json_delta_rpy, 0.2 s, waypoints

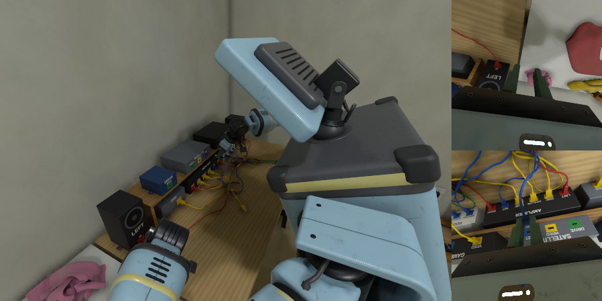R 571 -305 170, 50 1 -86, -3 100 0, 13. L 470 284 140, 50 0 -87, 0 100 0, 28. Base. Camera 111 492 706, 41 -77 -48, -89 -46 -1

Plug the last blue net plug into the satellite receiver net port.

{"right": {"position": {"x": 20.9, "y": -2.0, "z": -8.0}, "rotation": {"roll": 0.2, "pitch": -0.5, "yaw": -1.1}, "grip": 0.00}, "left": {"position": {"x": 0.2, "y": 0.1, "z": 0.2}}}
